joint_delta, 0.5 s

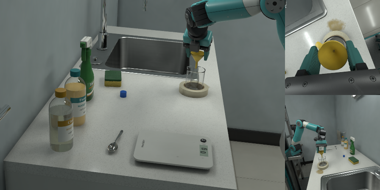R joints 26 26 92 45 46 -138, 593 -441 158, -13 -49 -86, -97 26 0, 54. Torso joints 634. Camera 670 1035 647, 7 -90 -42, -99 -11 7

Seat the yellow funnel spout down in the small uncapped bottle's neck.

R503512530470468539498
